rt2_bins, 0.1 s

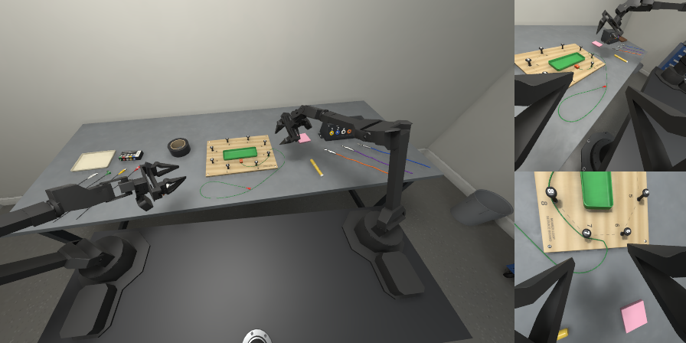R 552 -189 935, 24 42 -87, 91 21 35, 66. L 278 231 1030, 50 -81 -30, -84 -54 7, 66. Camera -131 -7 1502, 64 -6 -77, -10 -100 0

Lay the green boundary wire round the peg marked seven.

0 126 127 130 128 129 126 0 128 128 128 128 128 128 0
